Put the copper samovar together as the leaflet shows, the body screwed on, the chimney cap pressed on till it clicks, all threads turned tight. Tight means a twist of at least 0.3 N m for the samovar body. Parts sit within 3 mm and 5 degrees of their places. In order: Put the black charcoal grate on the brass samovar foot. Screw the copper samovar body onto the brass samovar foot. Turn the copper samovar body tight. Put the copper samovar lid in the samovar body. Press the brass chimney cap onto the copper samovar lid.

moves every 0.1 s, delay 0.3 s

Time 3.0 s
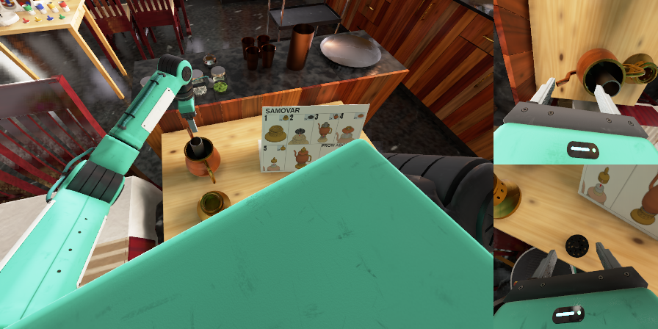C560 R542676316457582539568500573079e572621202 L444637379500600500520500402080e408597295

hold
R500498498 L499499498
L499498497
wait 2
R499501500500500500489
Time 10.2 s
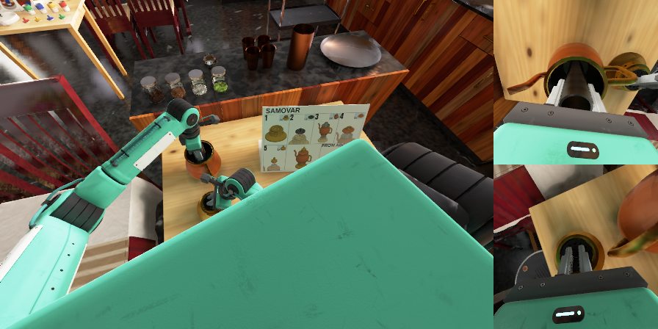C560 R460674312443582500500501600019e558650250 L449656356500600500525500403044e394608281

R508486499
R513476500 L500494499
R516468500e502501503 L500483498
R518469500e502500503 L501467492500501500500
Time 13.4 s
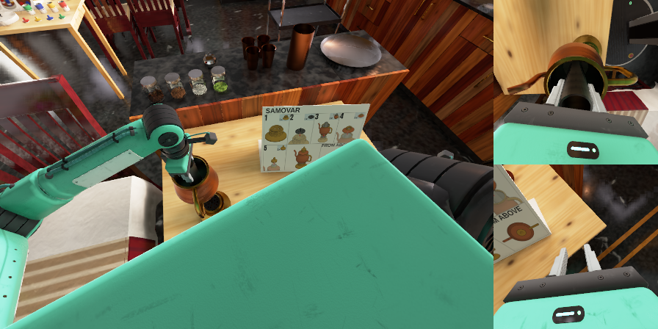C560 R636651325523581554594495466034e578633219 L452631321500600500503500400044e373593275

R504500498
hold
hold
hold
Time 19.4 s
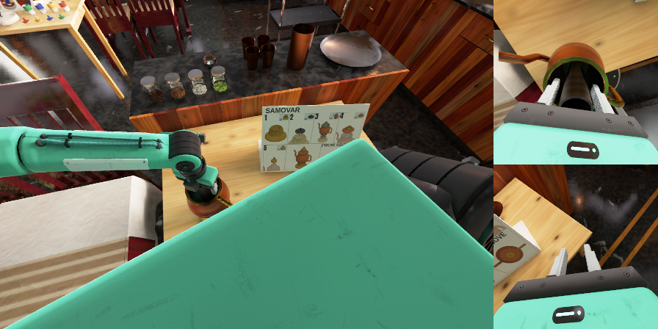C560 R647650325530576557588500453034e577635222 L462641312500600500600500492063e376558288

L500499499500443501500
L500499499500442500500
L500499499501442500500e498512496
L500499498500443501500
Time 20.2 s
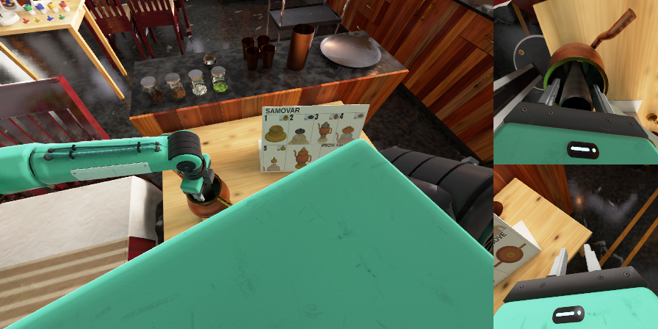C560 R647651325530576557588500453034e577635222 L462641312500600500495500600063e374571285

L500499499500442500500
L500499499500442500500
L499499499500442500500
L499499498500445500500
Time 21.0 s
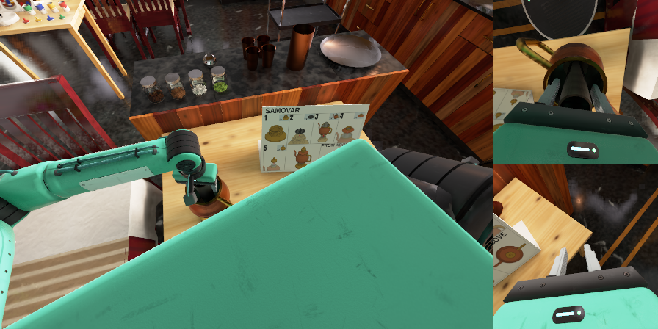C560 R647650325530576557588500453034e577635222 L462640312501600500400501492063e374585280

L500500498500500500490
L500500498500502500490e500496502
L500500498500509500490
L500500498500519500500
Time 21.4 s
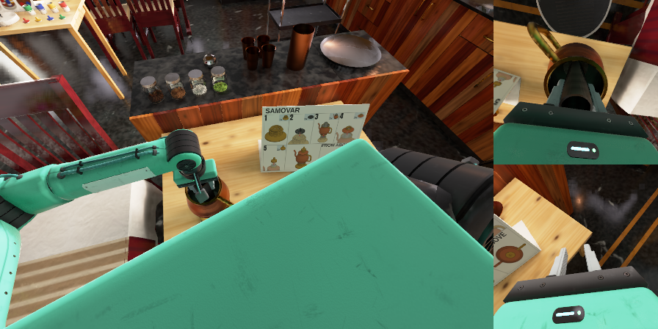C560 R647650325530576557588500453034e577635222 L462640312500600500403500477044e374586280

L500501498500531500500
L500501498500542500500
L500502498500550500500e499485505
L500502499500555500500
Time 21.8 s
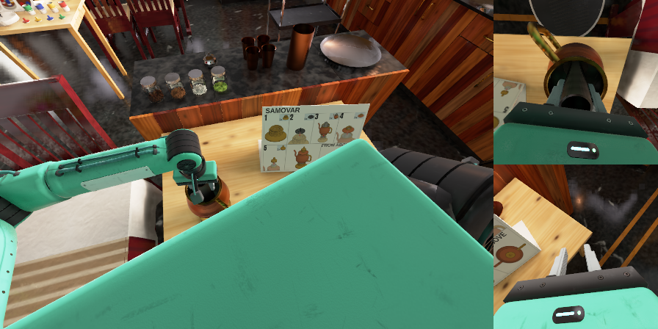C560 R647650325530576557588500453034e577635222 L462640312500600500400500503044e374583281

L500502498500556500500
L500502498500556499500e500483505
L500502498500556500500
L500502498500557500500
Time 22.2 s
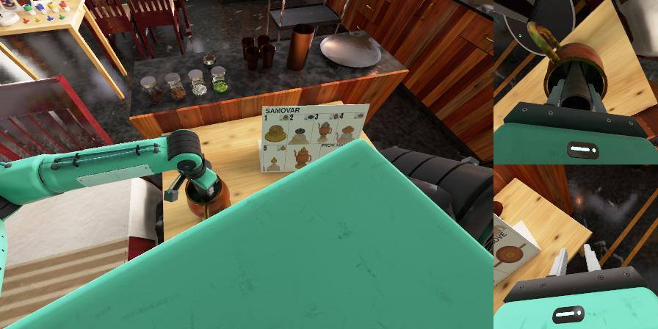C560 R647650325530576557588500453034e577635222 L462640312500600500425500566044e374578283

L500502498500557500500
L500502498500557500500e502484505
L500502498500557500500
L500502498500556500500
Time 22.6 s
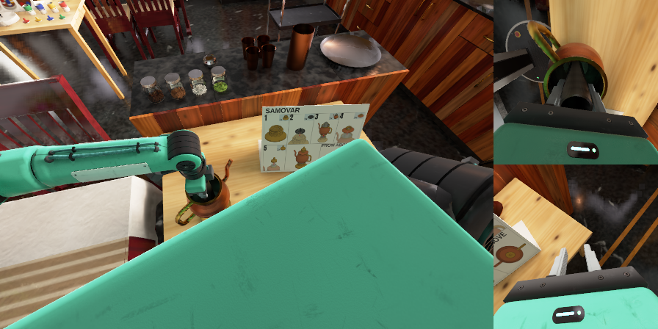C560 R647650325530576557588500453034e577635222 L462640312500600500499500600044e374571285

L500502498500557500500
L500502498500556500500
L500502498500557500500e504485505
L500502498500556500500
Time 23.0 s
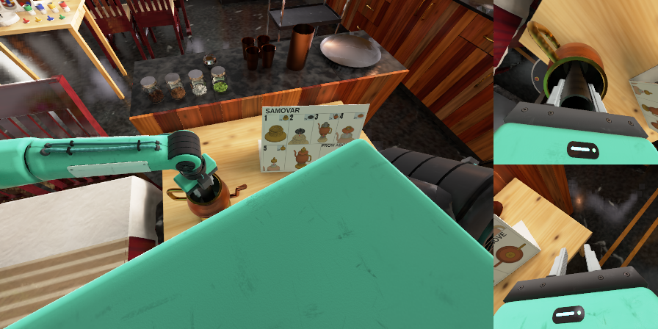C560 R647650325530576557588500453034e577635222 L462641312500600500574500567044e375564287

L500502498500552500500
L500502498500547500500
L500502498500536500500
L500502498500524500500
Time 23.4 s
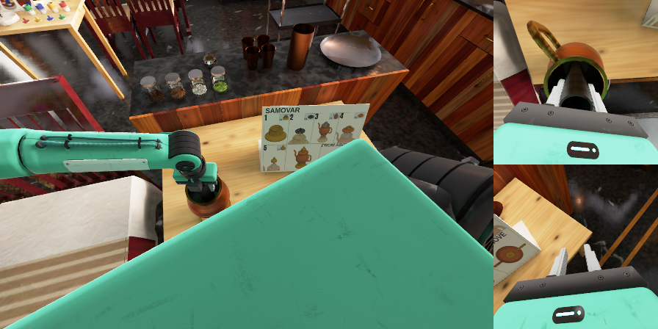C560 R647650325530576557588500453034e577635222 L461640312500600500599500490044e376558289

L500502498500512500500
hold
hold
L500502498500500500519
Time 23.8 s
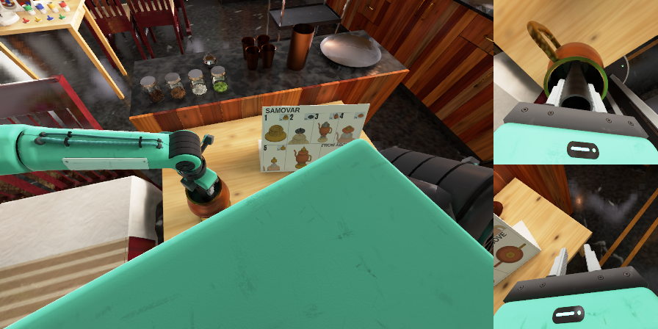C560 R647650325530576557588500453034e577635222 L462641312500600500584500445044e377555289

hold
hold
hold
L499499499500498500500
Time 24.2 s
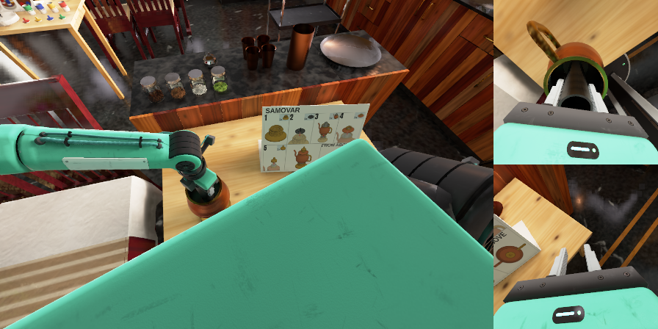C560 R647650325530576557588500453034e577635222 L462641311500600500583500444063e377556289

L499499499500489500500
L500499499501477500500e499503499
L500499499501462500500
L500499499500451500500
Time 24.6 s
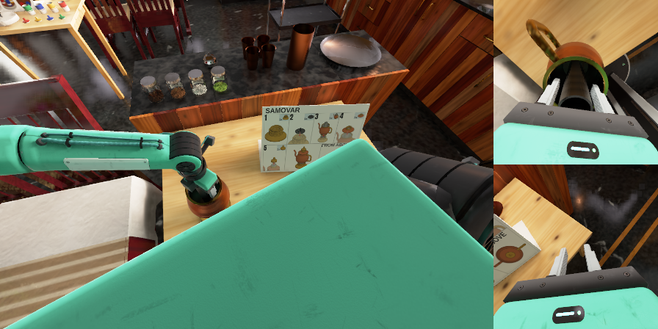C560 R647650325530576557588500453034e577635222 L461641312500600500586500450063e377556289

L499499499500445500500
L500499499500444500500e497510497
L500499498500444500500
L500499499500445500500
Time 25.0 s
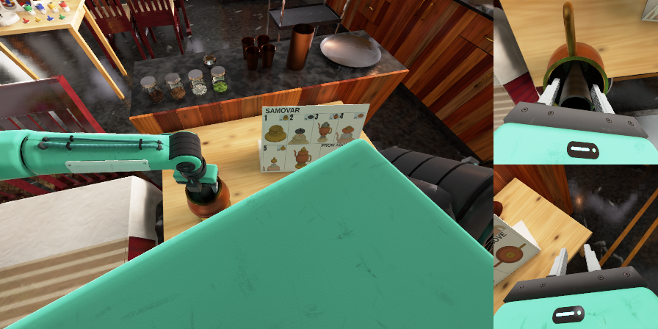C560 R647650325530576557588500453034e577635222 L462641312500600500599500514063e375560288

L499499499500444500500
L499500498500444501500
L500499498500444501500
L501499499500444500500
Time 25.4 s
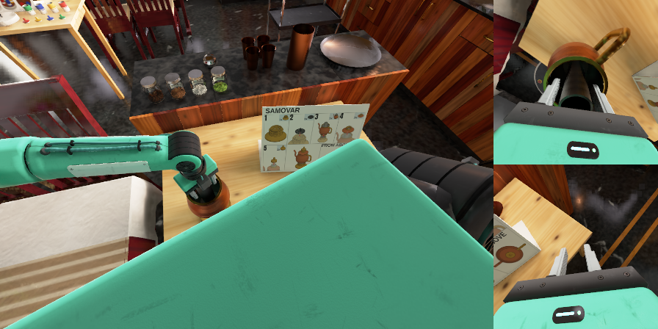C560 R647650325530576557588500453034e577635222 L462641312501600500566500575063e375564287

L500499499500444500500e499513496
L499500499500444500500
L500499499500445500500
L500499498500444500500
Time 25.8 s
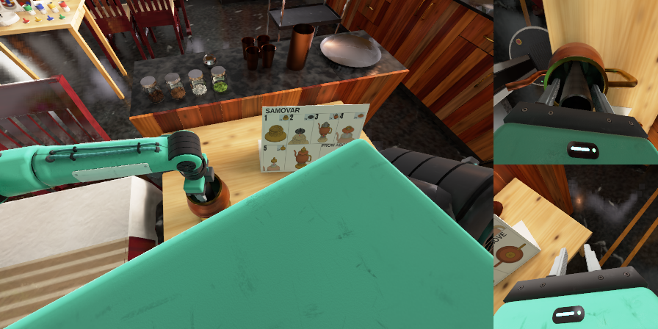C560 R647650325530576557588500453034e577635222 L462641312500600500479500598063e374572285

L500499499500444500500
L499499499500447500500e500514495
L499500499500458500500
L500500498500470500460
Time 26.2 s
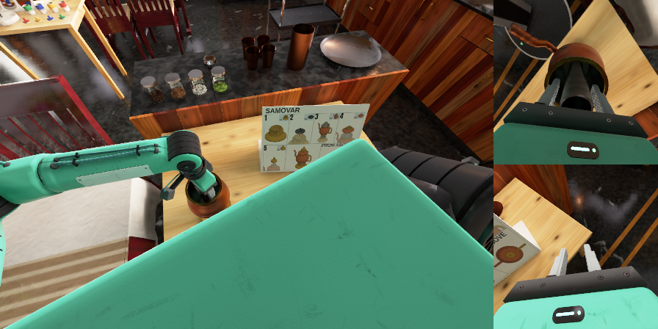C560 R647650325530576557588500453034e577635222 L462641312501600500420501560063e374577283

L500499498500485500460
L500499499500495500460
L500499499500499500460
L500499499500502500490
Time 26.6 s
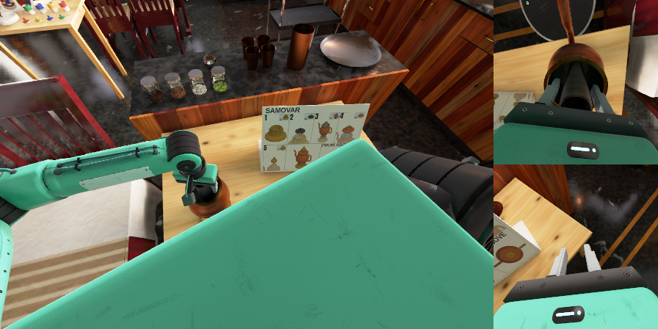C560 R647650325530576557588500453034e577635222 L462641312501600500400501508053e374582281

L500500499500508500490
L500500499500517500490
L500500499500529500500
L500500499500539500500
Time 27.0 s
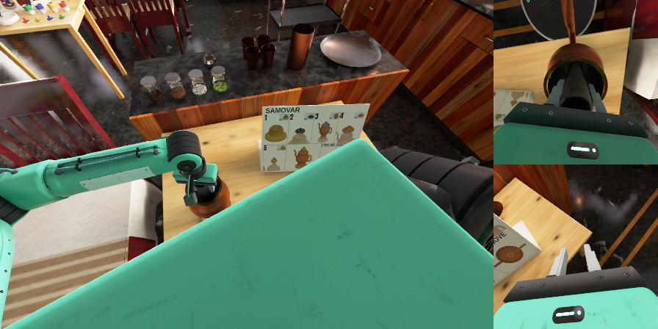C560 R647650325530576557588500453034e577635222 L462641312500600500401500511044e374582282

L500500499500546499500e499485504
L500500499500550499500
L500500499500552499500
L500501499500552500500e500484505
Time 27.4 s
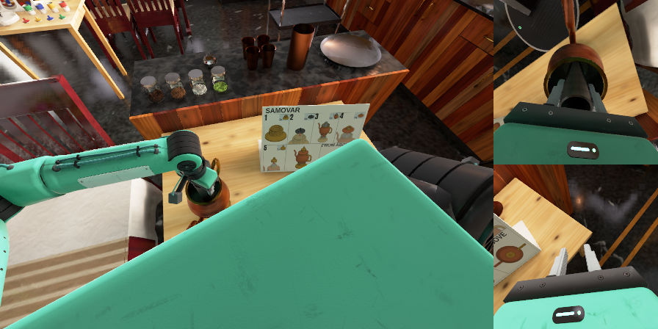C560 R647650325530576557588500453034e577635222 L462641312500600500416500554044e374579283

L501501498500552500500
L501501498500552500500
L500502498500552500500
L500503498500553500500
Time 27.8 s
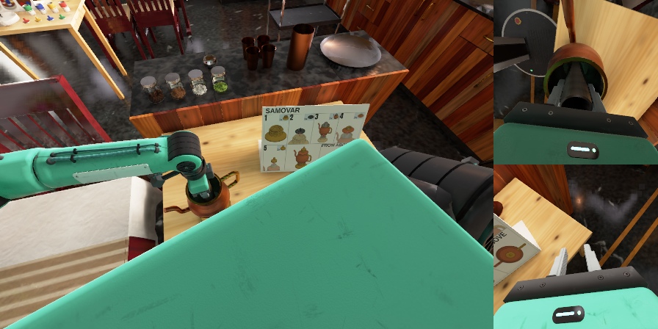C560 R647650325530576557588500453034e577635222 L461641312500600500489500599044e374571285

L500503498500551500500e504487505
L500504498500553500500
L500505498500552500500
L500505498500549500500
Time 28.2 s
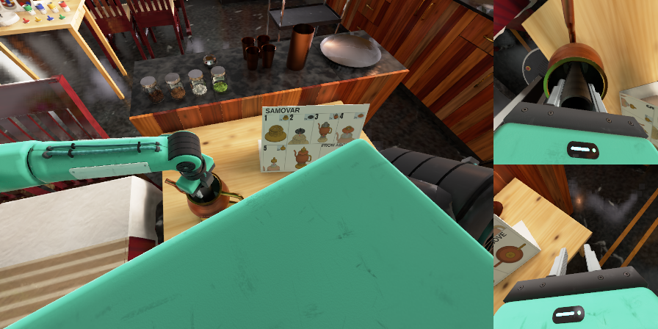C560 R647650325530576557588500453034e577635222 L461641312500600500554500584044e374567286

L500505498500543500500
L500505498500538500500e504491504
L500505498500532500500e503494503
L500505498500527500500e502497502
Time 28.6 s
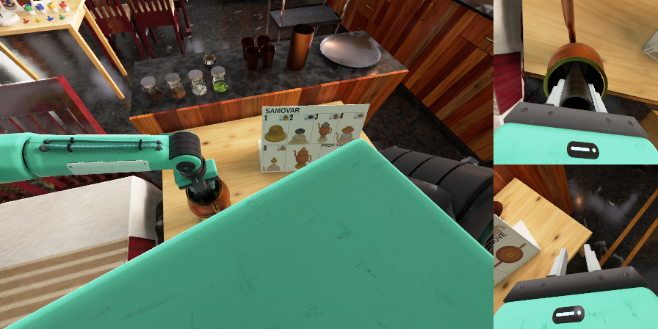C560 R647651325530576557588500453034e577635223 L461641312500600500597500523044e375561288

L499504498500521500500e501499501
L499504498500516500500e501498501
L499504498500510500500
hold
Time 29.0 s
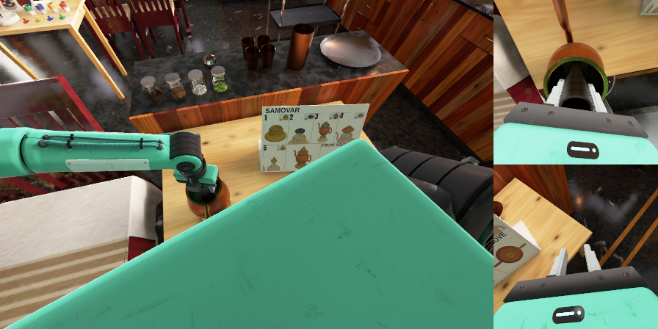C560 R647650325530576557588500453034e577635223 L462642312500600500598500483045e376557289

hold
hold
L500503498500502500517
hold
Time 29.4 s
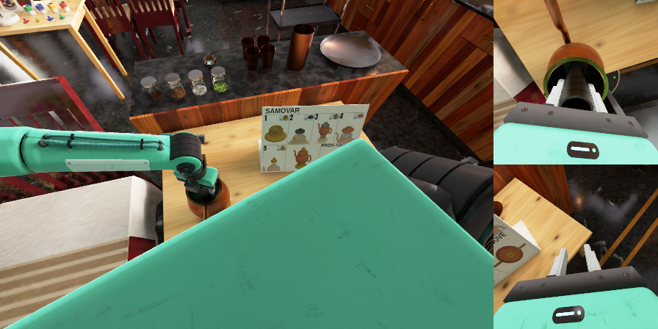C560 R647651325530576557588500453034e577635223 L461642312500600500596500473046e376557290

L500502499500501500500
hold
L499493499
L499484498
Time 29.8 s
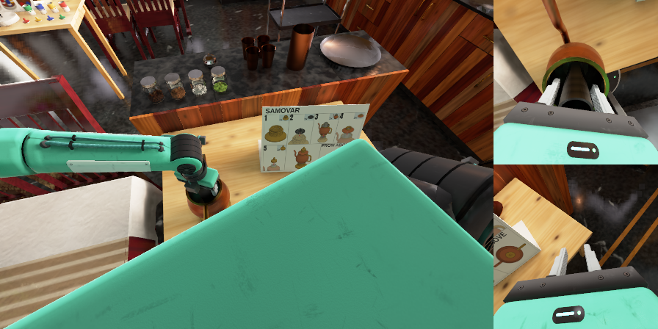C560 R647650325530576557588500453034e577635222 L462643312500600500596500471063e377557289

L500474499
L500466499
L500461498
L499460498501500500500
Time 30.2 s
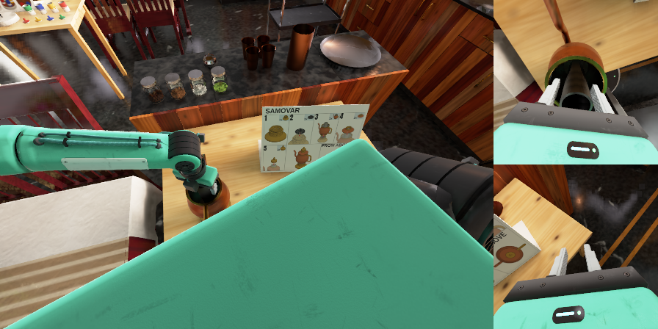C560 R647650325530576557588500453034e577635222 L462637312500600500596500471063e376554289

L493463500503499500500
L481469502507498499500
L465482504511497499500
L449496505515495498500e459496453
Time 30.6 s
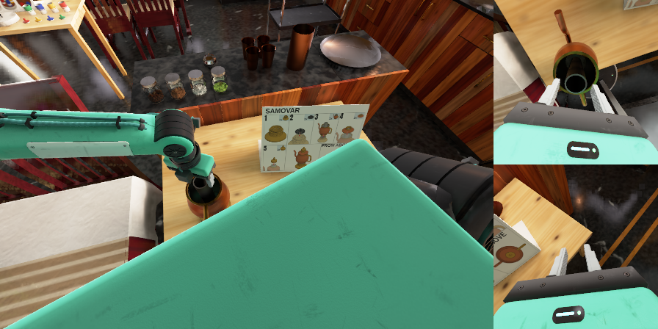C560 R647651325530576557588500453034e577635222 L460621312500600502596500472063e373544286

L441508506517495497500
L437514507519495497500
L437517508520494497500
L437518508520494496500
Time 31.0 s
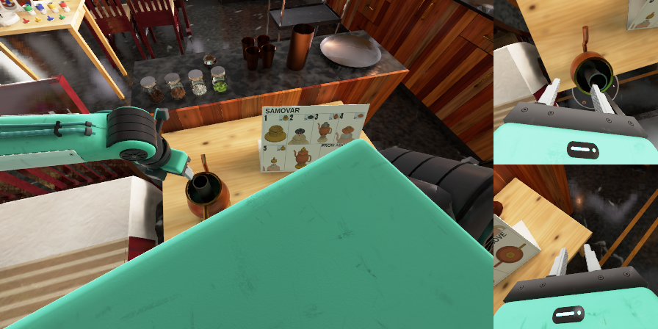C560 R647650325530576557588500453034e577635222 L441618315503597522598503478063e357542267

L440518507519495496500
L442516507518495496500
L449514506515496497500
L461509504511498498500
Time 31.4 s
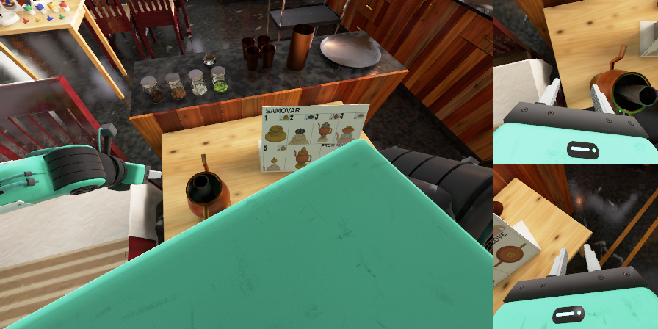C560 R647650325530576557588500453034e577635223 L416625318505587549599502486063e343552237

L474505503507499499500
L485502502504499499500
L493500501
L498499500501499500500
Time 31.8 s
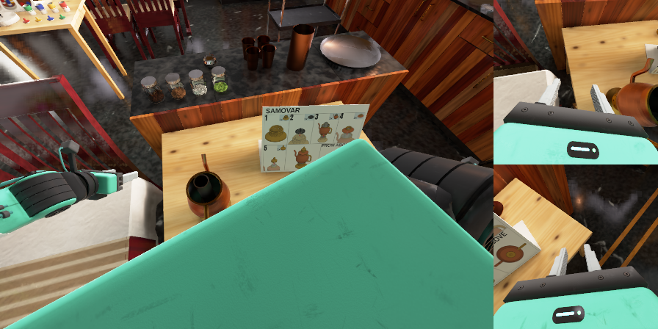C560 R647650325530576557588500453034e577635223 L398630320506578563600500490063e340558218

hold
hold
hold
hold
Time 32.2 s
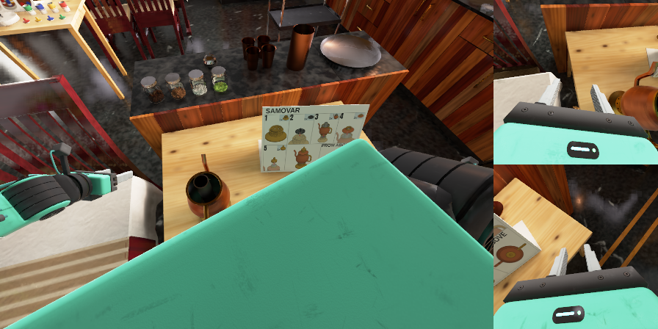C560 R647650325530576557588500453034e577635223 L396631321506577564600500491063e340558216

hold
L502499500
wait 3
B499499501
B496494504
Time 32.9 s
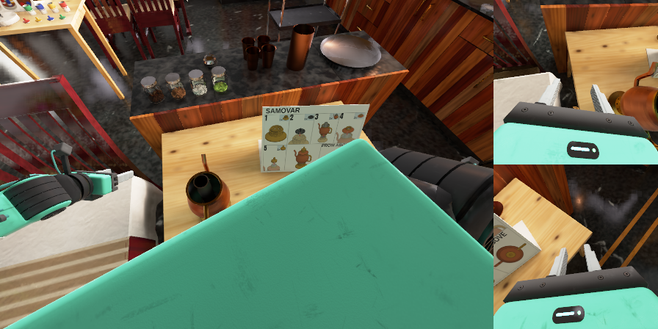C560 R647650325530576557588500453034e577635223 L396630321505577564600500491063e340558216

B492487509
B488480515
B484474520
B480468524
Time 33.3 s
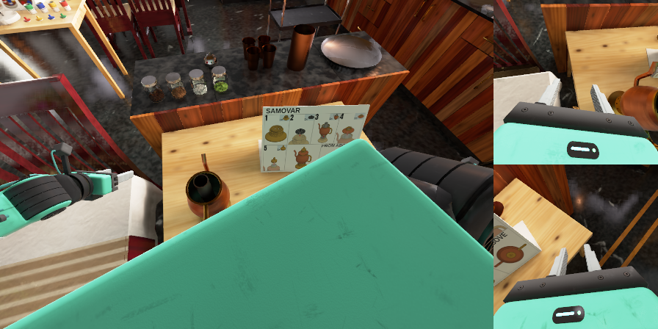C560 R647650325531576557588500453034e577635222 L396631321506577564600500491063e340558216

B476462528
B473457533
B470452537
B468448539
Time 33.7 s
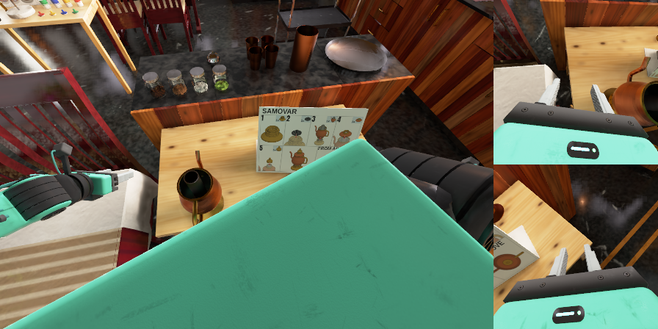C560 R647650325530576557588500453034e575635222 L396630321506576564600500491063e338558218

L502499500 B467445541
B465441544
B463438546
B462438546
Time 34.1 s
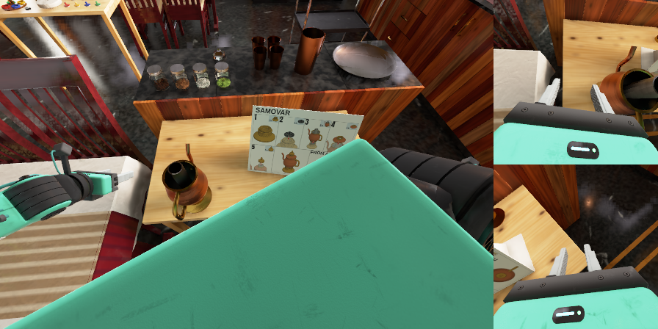C560 R647650325530576557588500453034e577635223 L396630321506576564600500491063e340558216

B462437547
B463437547
B463438546
B464440545
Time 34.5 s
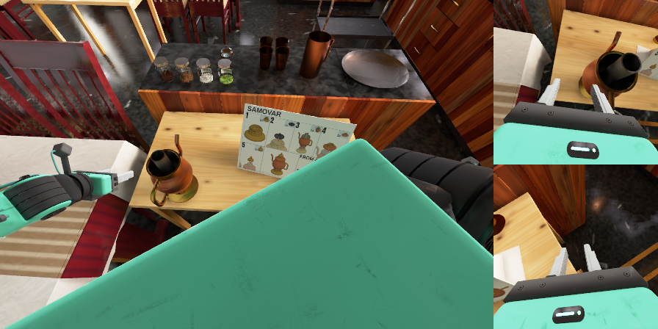C560 R647650325530576557588500453034e577635223 L396630321505576564600500491063e340558216

B465443543
B468446540
B469449538
B472454535
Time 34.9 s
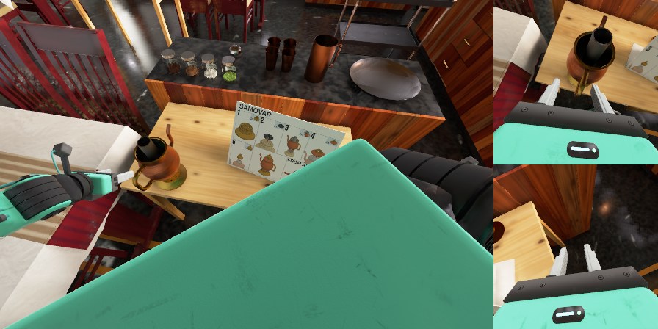C560 R647650326530576557588500453034e577635223 L396630321505576564600500491063e339558216

B475460531
B479466526
B482471522
B486477517
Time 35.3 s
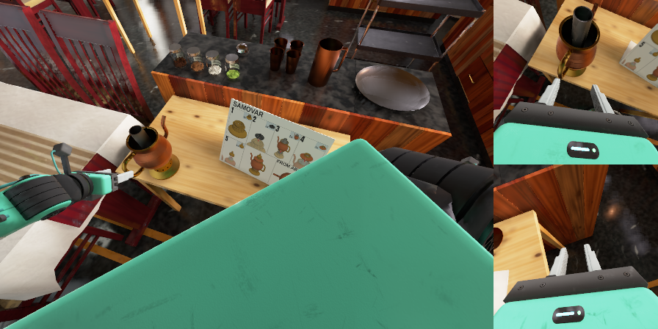C560 R646651325530576557588500453034e574635222 L396630321505576564600500491063e336558218

B489484512
B494491507
hold
hold
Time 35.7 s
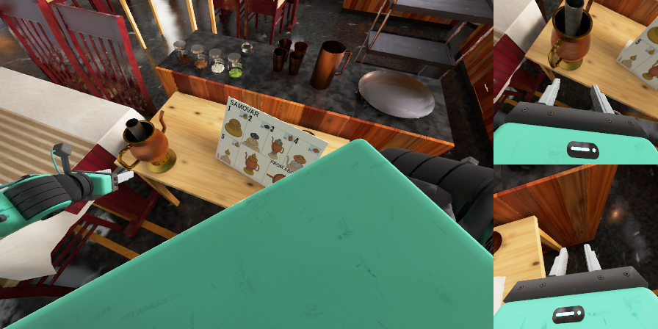C560 R647651325530576557588500453034e576635223 L396630321505577564600500491063e338558217

hold
hold
hold
R503491499500498500507
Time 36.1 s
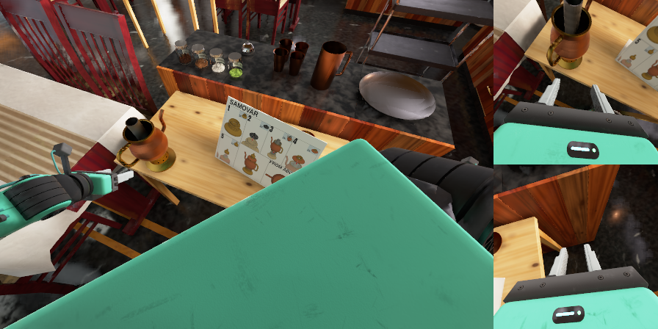C560 R647650325530576557588500453034e577635223 L396631321505577564600500492063e340558216

R501481502499496500519
R489478513498493501500
R474483526498490501516
R461492537498487501500
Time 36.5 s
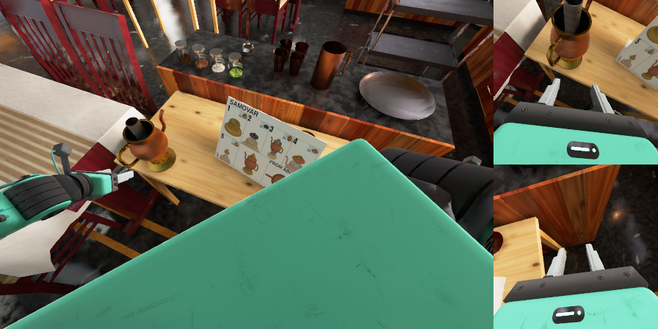C560 R647648325529576557589499455051e578634222 L396630321505577564600500491063e340558216

R454501543498486501516
R450507546498484501500
R450511545498483501516e509510531
R451514543499482501500e507510531
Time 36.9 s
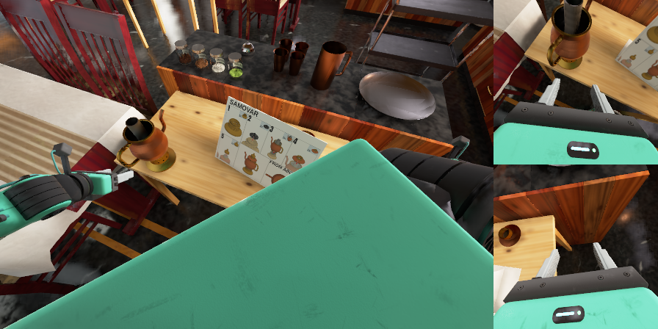C560 R635642338519579559595499469079e586633226 L396631321505577564600500491063e340558216

R451515543500482502509e506510531
R452517543501482502500
R453519543502483501500
R453521542503483501500
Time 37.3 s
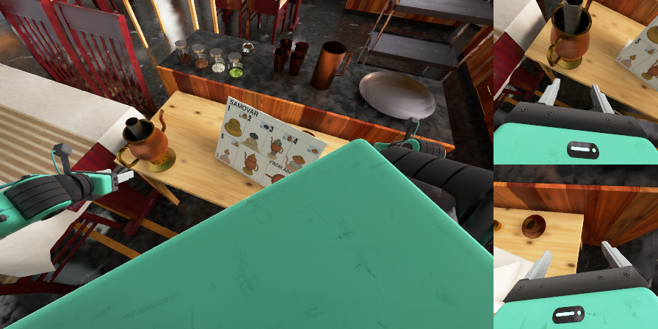C560 R613648357504580560600500494109e590637239 L396631321505577564600500491063e340558216

R454523542503483501500e497509533
R456525542504484501500e494509534
R459527540504486501500e492508533
R467526533504489501500
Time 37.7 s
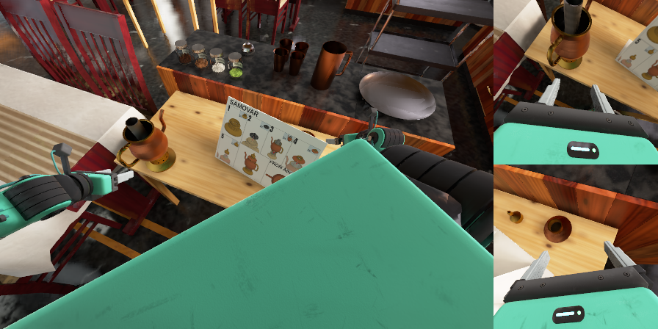C560 R591658378485578560598501522110e592642256 L396630321505577564600500491063e340558216

R476523525503491501500
R487516515502495501500
R495509508502497500500
R498504502501499500500
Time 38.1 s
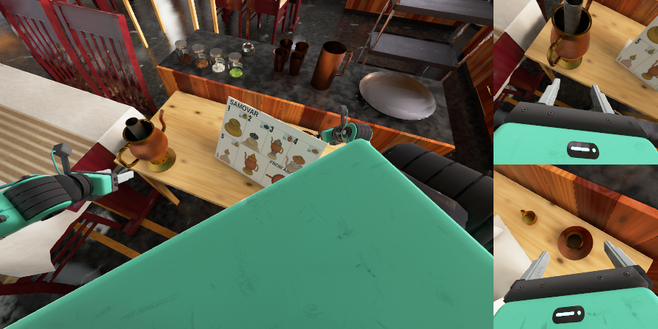C560 R577668391475576561593501537110e590644265 L396631321505577564600500491063e340558215

hold
R500500500
R501500500
hold
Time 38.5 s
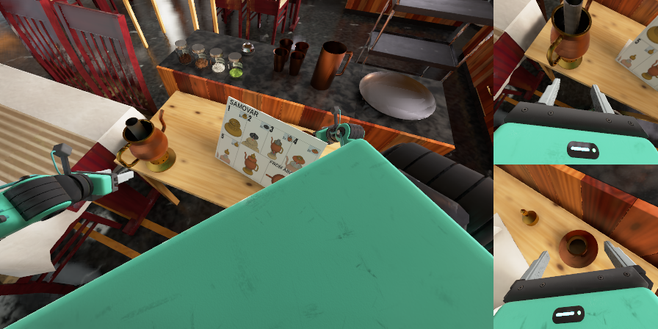C560 R575671394473575561591500541110e589645269 L396631321505577564600500491063e340558215

hold
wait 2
R498508503500500500485
R497518508500500500464
R495525512
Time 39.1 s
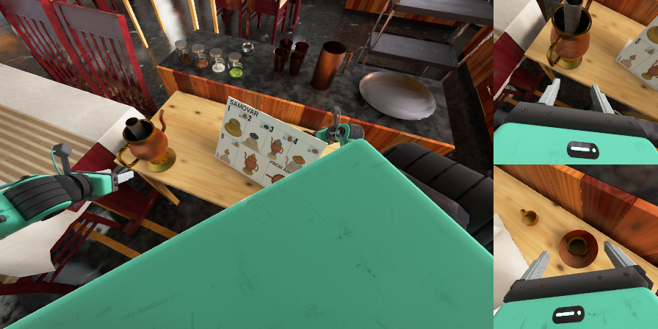C560 R575672395473574561591500541110e589645269 L396631321505577564600500491063e340558215

R494526514501500500500
R495520512e489505511
R497512507
hold
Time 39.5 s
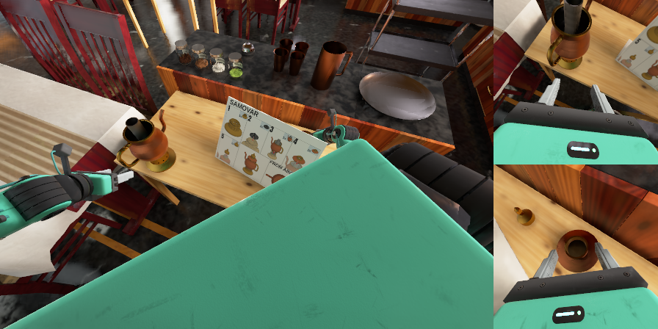C560 R573678398473575561591500541074e587646272 L396631321505577564600500491063e340558215

R500501500
hold
R501499500500500500460
R501499499500500500460
